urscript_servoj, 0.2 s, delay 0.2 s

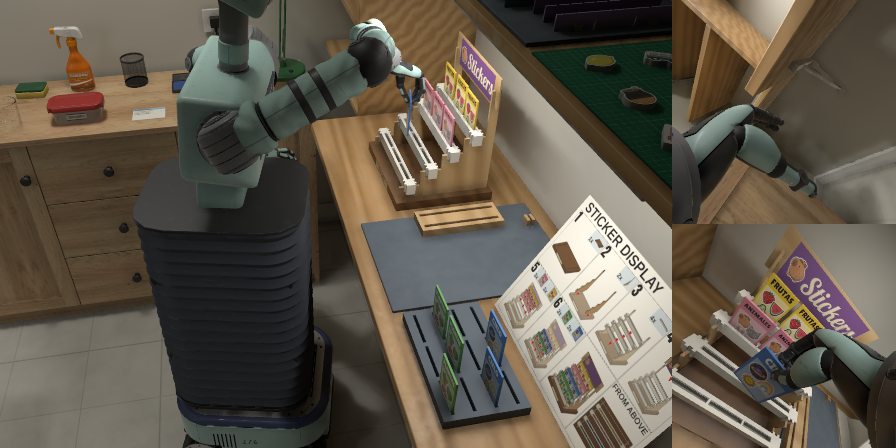R joints 126 14 -88 90 100 -87 124, 424 175 1083, 7 4 -100, 98 18 7, 0, tips 13 34 104, 18 49 106, 3 46 105. L joints -45 51 -49 112 -57 -99 169, 64 374 730, 47 33 -82, -67 -47 -57, 81, tips 13 10 103, 18 -89 104, 3 -90 105. Torso joints 252. Base. Camera 326 -1304 1844, -5 79 -62, 100 5 -1
servoj([2.1925, 0.2468, -1.5386, 1.5667, 1.7483, -1.5187, 2.1622]) # right
rq_move(254) # right
set_thumb([0.013, 0.034, 0.104]) # right
set_index([0.018, 0.049, 0.106]) # right
set_middle([0.003, 0.046, 0.105]) # right
servoj([-0.7876, 0.8888, -0.8476, 1.9481, -0.9895, -1.7343, 2.9448]) # left
rq_move(0) # left
set_thumb([0.013, 0.010, 0.103]) # left
set_index([0.018, -0.089, 0.104]) # left
set_middle([0.003, -0.090, 0.105]) # left
set_torso([0.252])
set_base([0.000, 0.000, 0.0000])

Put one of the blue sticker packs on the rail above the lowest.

servoj([2.1971, 0.2646, -1.5387, 1.5959, 1.7464, -1.5195, 2.1778]) # right
set_thumb([0.012, 0.039, 0.102]) # right
set_index([0.018, 0.047, 0.105]) # right
set_middle([0.004, 0.042, 0.104]) # right
servoj([-0.7927, 0.8829, -0.8510, 1.9518, -0.9964, -1.7441, 2.9424]) # left
set_base([0.015, 0.021, 0.1046])
